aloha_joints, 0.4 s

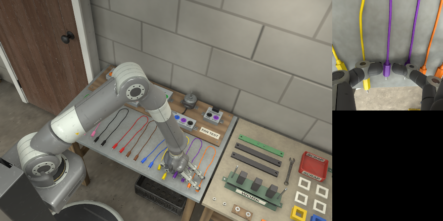R joints 35 52 -8 108 4 19 36, 430 -366 7, 0 -10 -99, 2 -99 10, 16, tips 0 -21 158, 30 124 157, 0 18 160, -30 124 157. Torso joints 844. Base. Camera -219 -559 1289, 59 25 -77, 46 -89 6
[0.616, 0.912, -0.146, 1.887, 0.061, 0.328, 0.630, 0.11, 0.000, -0.021, 0.158, 0.030, 0.124, 0.157, 0.000, 0.018, 0.160, -0.030, 0.124, 0.157, 0.844, 0.000, 0.000, 0.000]

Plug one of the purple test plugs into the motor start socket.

[0.616, 0.912, -0.147, 1.887, 0.061, 0.328, 0.631, 0.03, 0.000, -0.015, 0.158, 0.030, 0.124, 0.158, 0.000, 0.011, 0.160, -0.030, 0.124, 0.158, 0.844, 0.000, 0.000, 0.000]
